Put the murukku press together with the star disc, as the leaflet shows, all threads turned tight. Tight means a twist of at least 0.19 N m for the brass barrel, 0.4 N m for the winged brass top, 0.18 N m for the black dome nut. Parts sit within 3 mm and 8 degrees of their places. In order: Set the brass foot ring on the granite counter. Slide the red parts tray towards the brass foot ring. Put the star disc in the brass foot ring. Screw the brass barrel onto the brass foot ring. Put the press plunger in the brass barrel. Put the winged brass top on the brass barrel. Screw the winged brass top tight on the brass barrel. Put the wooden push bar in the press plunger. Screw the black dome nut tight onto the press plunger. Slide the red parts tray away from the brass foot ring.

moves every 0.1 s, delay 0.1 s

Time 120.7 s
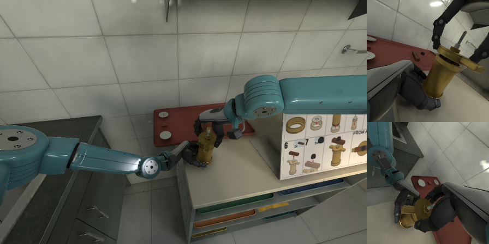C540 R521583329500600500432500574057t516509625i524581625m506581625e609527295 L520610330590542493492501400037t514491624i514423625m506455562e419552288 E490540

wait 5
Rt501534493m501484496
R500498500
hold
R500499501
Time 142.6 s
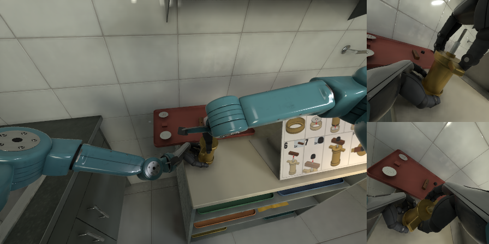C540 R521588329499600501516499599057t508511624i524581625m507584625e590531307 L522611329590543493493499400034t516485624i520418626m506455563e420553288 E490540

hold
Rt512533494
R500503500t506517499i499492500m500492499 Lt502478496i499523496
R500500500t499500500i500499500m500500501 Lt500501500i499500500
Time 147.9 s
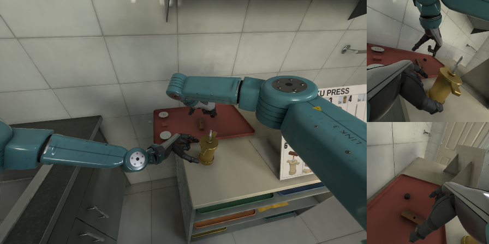C540 R523590374501591541600500497071t516488623i515604624m506543574e554538313 L512600329590542494493501400052t515499624i515407625m506457574e410544286 E490540

R500510504t500516501i500488500
R500509504t500514500e496502500
R500509504t500513500i500496498
R500509504t500513500i500494499
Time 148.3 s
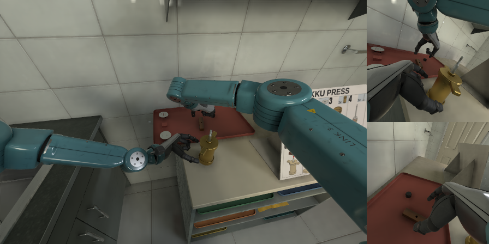C540 R523594376502591541600500497045t516507624i515589626m506543574e553540313 L512600329590542494493500400052t515499624i515407625m506457574e410544285 E490540

R500510504t500512500i500489500
R500510504i500487500
R500510503t500502500i500489500
R500509503t500501500i500495500
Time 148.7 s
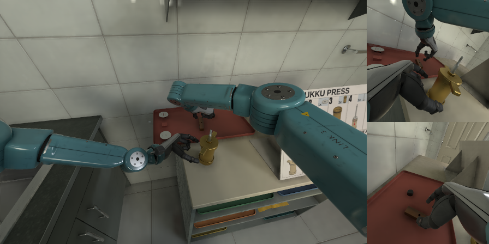C540 R523598377501591541600500497026t516519624i515577625m506543574e551542313 L512600329590542494493501400052t515499624i515407625m506457574e410544285 E490540

R500510503t500498500i499500500
R500510503t500506499i500493499m500500499
R500510503t500501500i500498500m500501500
R500510503t500508499i501492499m500500499
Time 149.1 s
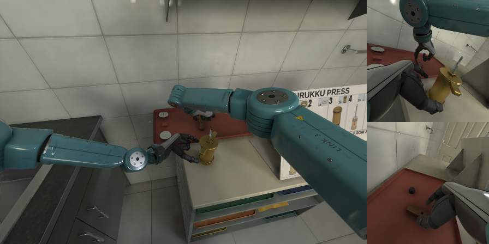C540 R523602378501591541600500497024t516520624i515573625m506543574e550545313 L512600329590542494493501400052t515499624i515407625m506457574e410544285 E490540

R500510502t500499500i500502500m500500501
R500510501
R500510500t499497501i499504501
R500510500
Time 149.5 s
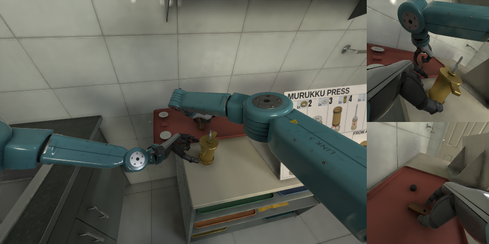C540 R523606379501591541600500497020t516522624i516571625m506543574e548547312 L512600329590542494493500400052t515499624i515407625m506457574e410544285 E490540

hold
R500502500
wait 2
Rt500507500i500494500
hold
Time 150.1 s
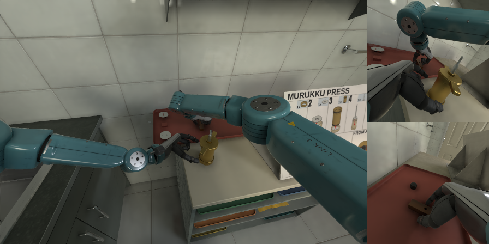C540 R523609379501591541600500497022t515521625i515573626m506543574e548549312 L512600329590542494493501400052t515499624i515407625m506457574e410544286 E490540

Rt500506500i500493500
Rt500505500i500493500
Rt500505500i500493500
Rt500505500i501493500
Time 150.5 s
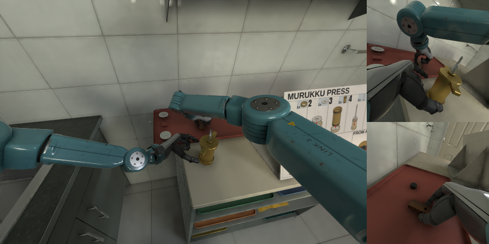C540 R523609379501591541600500497012t515528625i515567626m506543574e548549312 L512600329590542494493500400052t515499624i515407625m506457574e410544286 E490540

Rt500503499i501496499
Rt500507497i501492497m500500498
Rt501511496i502489496m500500497
Rm500500497
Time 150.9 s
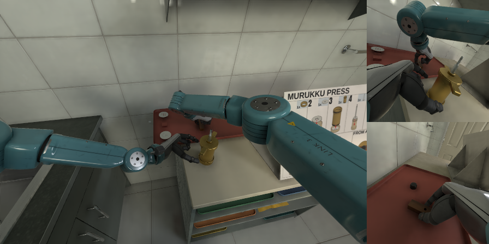C540 R523609379501591541600500497009t515529625i516562626m506544574e548549312 L512600329590542494493500400052t515499624i515407625m506457574e410544285 E490540

R500492498500497500500t501511497i501490497m500500497
R500477495500490500500m500500497e523479504
R502468491500485500500m500500497
R502471487499482500500
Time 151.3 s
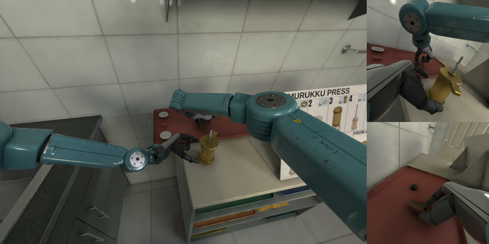C540 R523606379500591541600500500008t515530624i516562626m506544571e552545313 L512600329590542494493500400052t515499624i515407625m506457574e410544285 E490540

R502478485499481500500m500500497
R501481485500481500500
R501482485500481501500m500500497
R501482485499480501500
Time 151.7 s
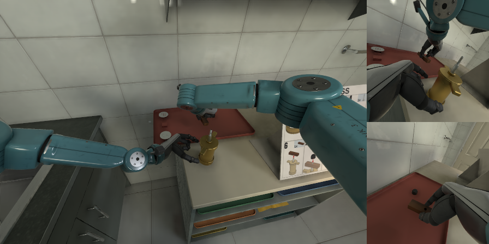C540 R524595373490591539597500526008t515530624i515562625m506544567e567537313 L512600329590542494493500400052t515499624i515407625m506457574e410544285 E490540

R501483485499480500500m500500497e528484493
R501483485500481500500
R501483485500481500500
R501483486500481500500
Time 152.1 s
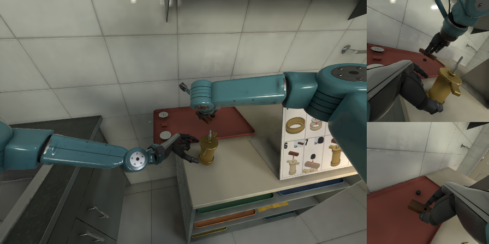C540 R523587366477591534583500555008t515530624i515562625m506544564e580531310 L512600329590542494493501400052t515499624i515407625m506457574e410544285 E490540

R501482486499481500500
R501482486499481500500
R501483485500481500500
R501483485500481500500e524492486
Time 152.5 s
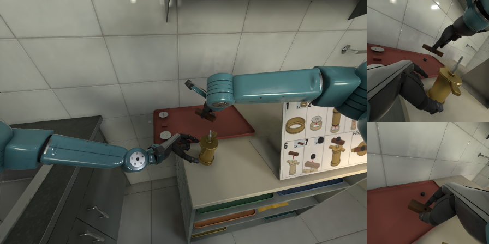C540 R523580360470591527567500574008t515530624i515562625m506544563e591527306 L512600329590542494493500400052t515499624i515407625m506457574e410544285 E490540

R501482485500480500500e523493485
R501483485500480500500e524495484
R501484483500481501500
R500485480499481501500
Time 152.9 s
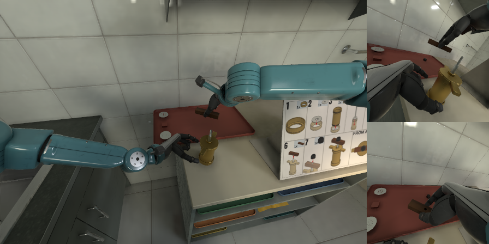C540 R524572353463591517541499591008t515530624i515562625m506544563e601525300 L512600330590542494493501400052t515499624i515407625m506457574e410544285 E490540

R500488474499481500500
R500492465500482500500
R500497461500485500500
R500502463500489500500
